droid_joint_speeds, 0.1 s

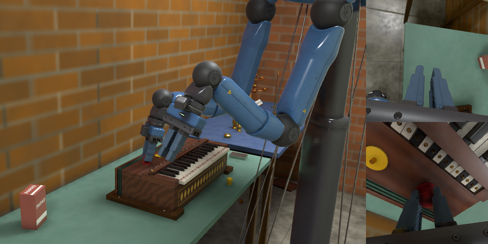R joints -10 8 94 -1 -88 4, 532 -144 146, 24 2 -97, -9 100 0, 22. L joints 10 15 114 0 -101 -150, 577 305 322, 46 8 -88, 58 -78 23, 15. Torso joints 784. Base. Camera 833 1236 677, -29 -92 -27, -96 29 4

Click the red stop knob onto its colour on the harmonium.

[0.01, 0.04, -0.06, 0.02, -0.04, -0.01, 1.00, -0.01, 0.01, -0.04, 0.00, 0.02, 0.00, 0.85, 0.001, 0.000, 0.000, 0.00]
